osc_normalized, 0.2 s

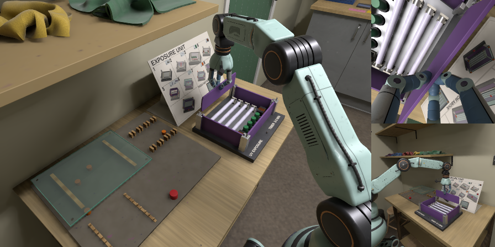R 508 -349 159, -1 0 -100, 100 1 -1, 1, tips 0 -10 145, 4 5 145, -6 5 144. Base. Camera 116 413 690, 44 -61 -66, -80 -60 2

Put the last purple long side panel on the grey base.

[-0.002, 0.003, -0.016, -0.007, 0.007, 0.007, 0.51, 0.000, 0.000, 0.000, 0.000, 0.000, 0.000, 0.000, 0.000, 0.000, 0.000, 0.000, 0.000]
